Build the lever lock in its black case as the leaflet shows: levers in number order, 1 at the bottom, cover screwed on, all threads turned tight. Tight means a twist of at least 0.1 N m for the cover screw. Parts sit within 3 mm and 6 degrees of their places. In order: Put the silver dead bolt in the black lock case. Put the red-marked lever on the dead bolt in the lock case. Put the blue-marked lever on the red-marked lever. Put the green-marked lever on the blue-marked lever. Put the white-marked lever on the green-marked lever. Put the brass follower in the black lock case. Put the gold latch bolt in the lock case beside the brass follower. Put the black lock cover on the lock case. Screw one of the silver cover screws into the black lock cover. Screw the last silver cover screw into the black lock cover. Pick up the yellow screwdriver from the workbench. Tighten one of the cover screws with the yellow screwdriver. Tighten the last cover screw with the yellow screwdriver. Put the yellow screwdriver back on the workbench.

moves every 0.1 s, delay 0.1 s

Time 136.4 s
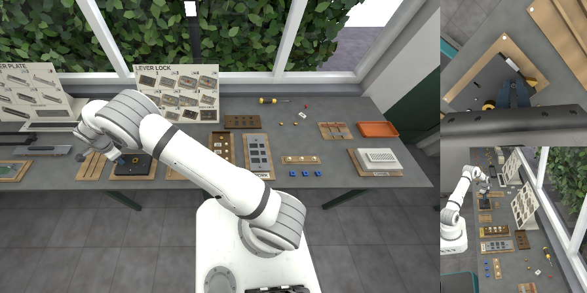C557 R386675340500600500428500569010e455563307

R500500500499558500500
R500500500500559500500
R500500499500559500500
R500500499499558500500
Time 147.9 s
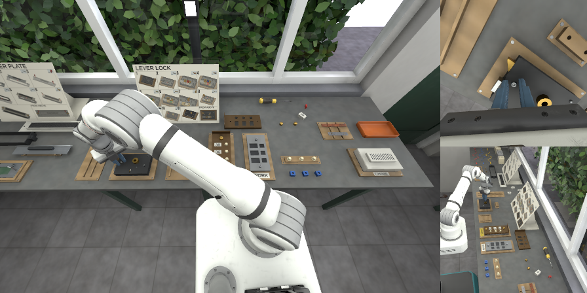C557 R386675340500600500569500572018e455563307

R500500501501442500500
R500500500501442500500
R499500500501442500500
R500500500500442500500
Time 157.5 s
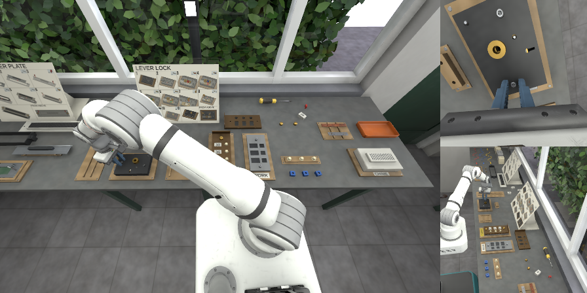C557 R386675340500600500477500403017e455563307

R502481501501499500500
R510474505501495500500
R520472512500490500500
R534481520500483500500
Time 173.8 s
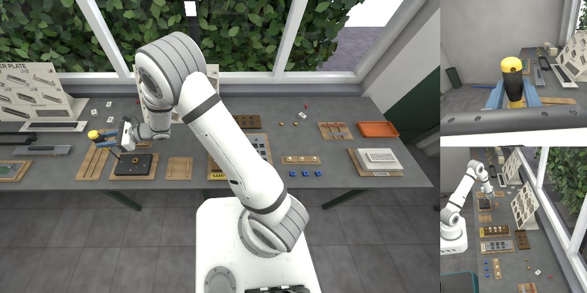C557 R385630338403510478478500598033e479544319

R495509500501497500500
R498507500
hold
hold
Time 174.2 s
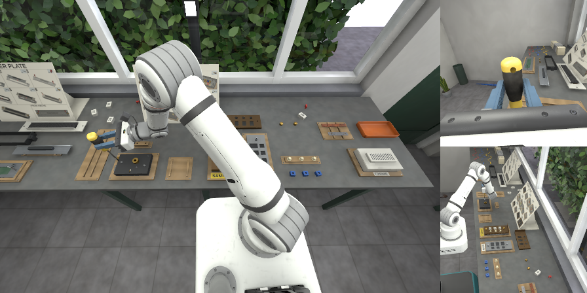C557 R384633339404510476475500597033e477547321

hold
R500500499500500498500
R501500499501500496500
hold
R501499499500500498500
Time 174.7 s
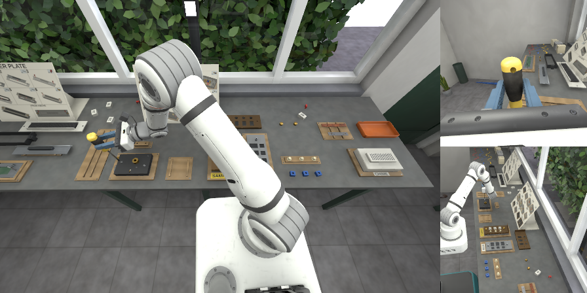C557 R384633338404513476475500597033e477546320

hold
hold
hold
hold
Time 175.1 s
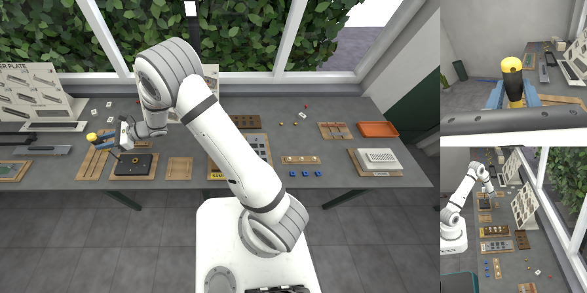C557 R384633338404514476475500597033e478545319

R499503500500500501500
R499505500
R499507501
R499507500
R500506500
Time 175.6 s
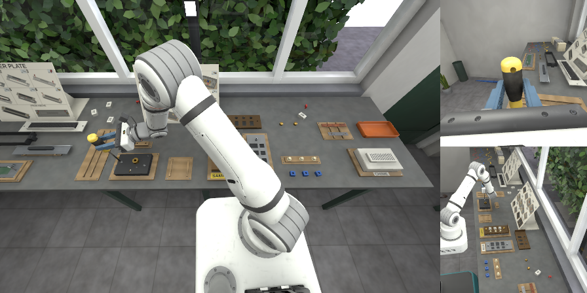C557 R383634338404514476475500597033e477547320

R500505500
hold
hold
hold
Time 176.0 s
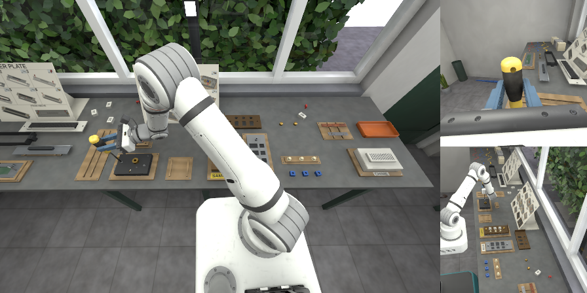C557 R383636338404513476475499597033e476548321

R499502500500506500500
R499502501499513500500
R499503501499516499500
R499504501499517499500
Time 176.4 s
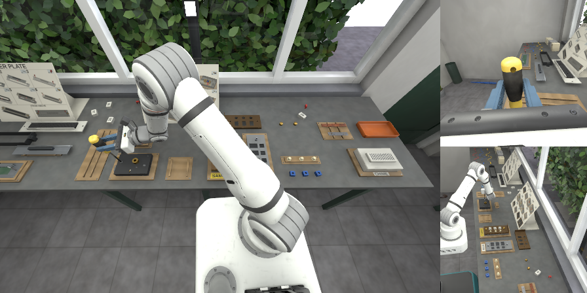C557 R383636339402513484484499599033e475547319

R499504501499517499500
R500504501498518499500
R500504502498518499500
R501504501498517499500
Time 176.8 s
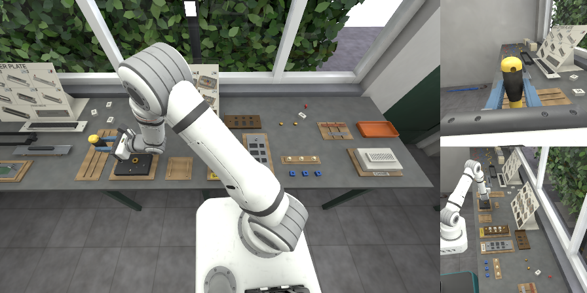C557 R383636340401513509509498600033e473544312

R501504501498517499500
R501503501498517499500
R501503501498518500500
R501503501498518500500
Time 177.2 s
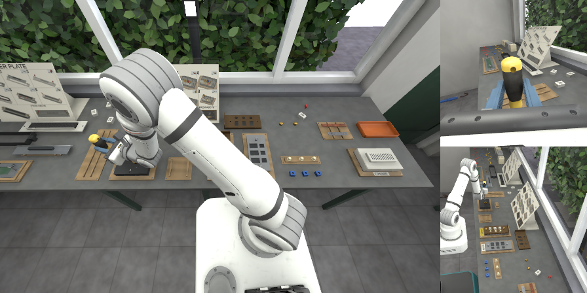C557 R383637341407513535536499593033e468543302

R501503501498518500500
R501503501498518500500
R501503500498518500500
R501503500498518500500
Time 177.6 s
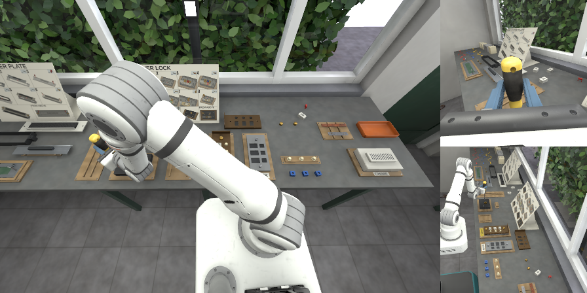C557 R383637341417513555555499583033e465543296

R502503500498517500500
R502503501498517501500
R502503501498514501500
R501503500498510501500
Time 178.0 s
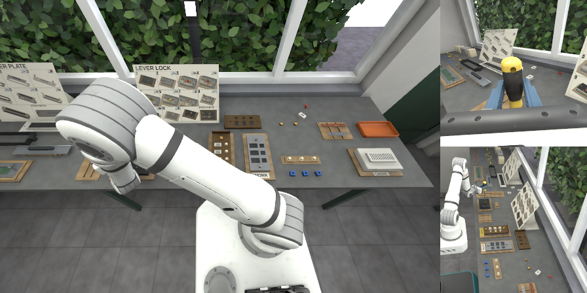C557 R384636342434513574575499566033e461545287

R501503500498506500500
R500503500498503500500
hold
hold
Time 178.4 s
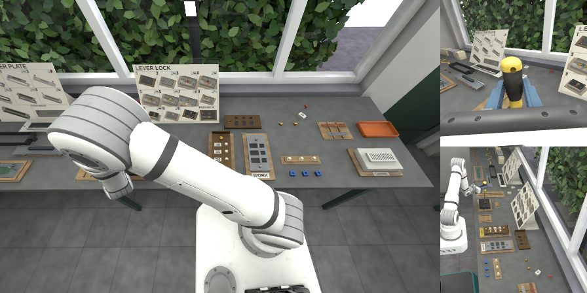C557 R384637342439513578579499562033e460545286

R500496500
R501489500
R504480503499501499500
R511471508500501498500
R526478518499500492500
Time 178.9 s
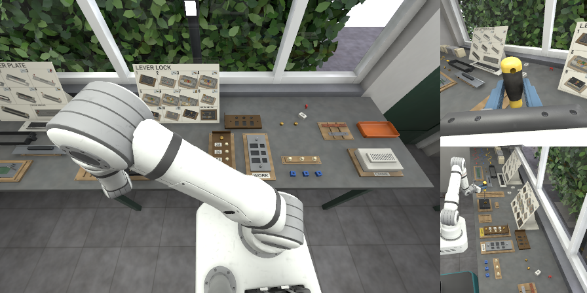C557 R385631342440515578579499561033e466539286

R535492529497499487500
R542497536497499485500
R546496535497499485500
R546496534497499485500
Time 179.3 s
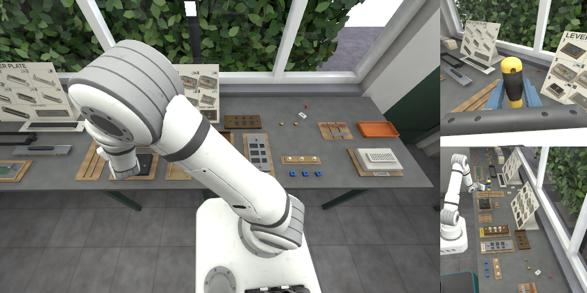C557 R400627354442529577577487563033e480529292

R546497534496500485500
R547498534496500486500
R548498533497500487500
R548498533497500488500
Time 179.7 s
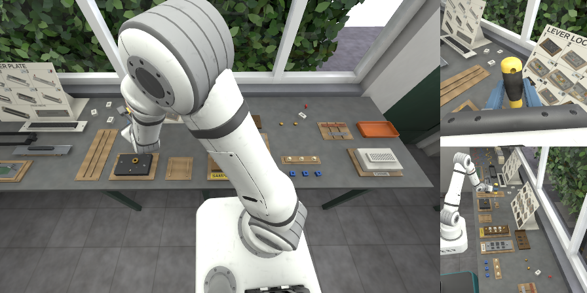C557 R419626368449544574572475564033e494523297

R548499532497500488500
R548500532496500488500
R549501531496500487500
R549502531496499488500
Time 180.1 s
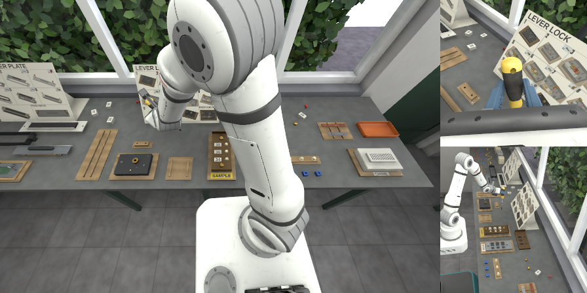C557 R436626380456554572568467566033e503520299

R550504530495499488500
R551505529494501489500
R551506528494502490500
R551507527493502492500
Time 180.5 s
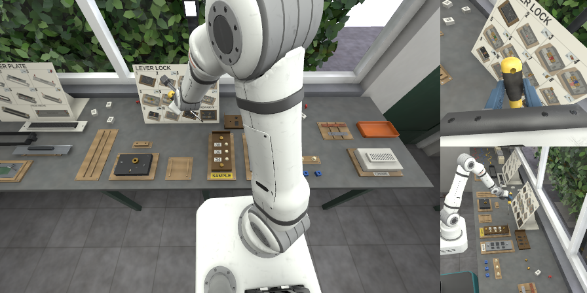C557 R457628393466566567561461569033e512518303

R549509525492502493500
R538507519494501494500
R526505512496501496500
R519504508497501497500
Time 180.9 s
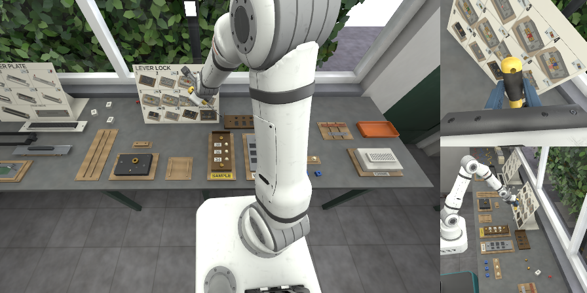C557 R476631403474576560558462572033e517519308

R517504508497500498500
R517504509497500498500
R518504509496500498500
R530508513494499497500
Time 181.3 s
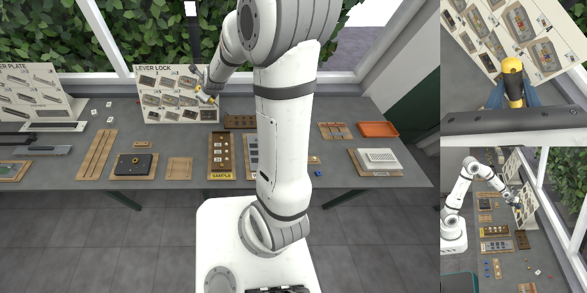C557 R484633407478580556557464574033e520520312

R542511520492498496500
R550515523490496495500
R551516523489495494500
R550517522489492493500
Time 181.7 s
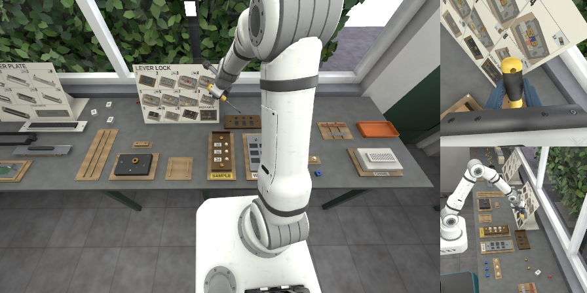C557 R498637414480586547553469579033e525523318

R550518522490491492500
R550519521490490493500
R549519520490489493500
R549520520490488493500
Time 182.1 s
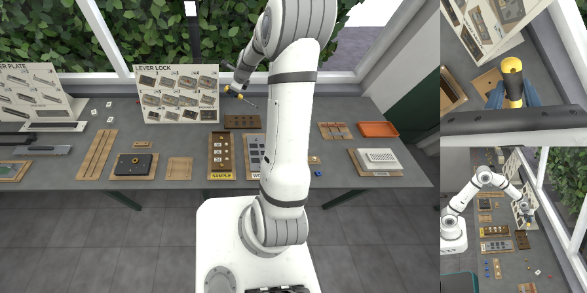C557 R519644423484594531540478589033e532532331

R549521520491489494500
R548522520491489495500
R548522520491489495500
R547522522492489494500
